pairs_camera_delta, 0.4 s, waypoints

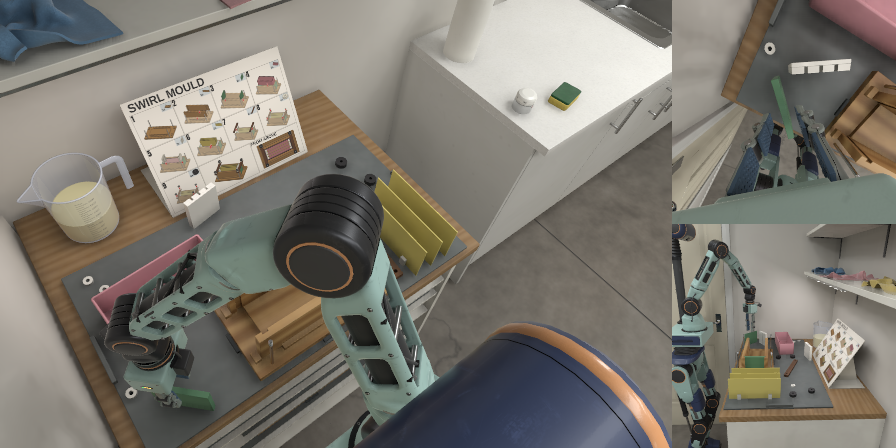R -289 294 894, -7 56 82, 13 -81 57, 40. Base. Camera 1052, 8 -57 -82

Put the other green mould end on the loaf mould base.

position x=-6 y=+21 z=+33 rotation rx=-0.7 ry=-0.2 rz=+0.1 | base forward=+0 left=+0 turn_left=+0.0
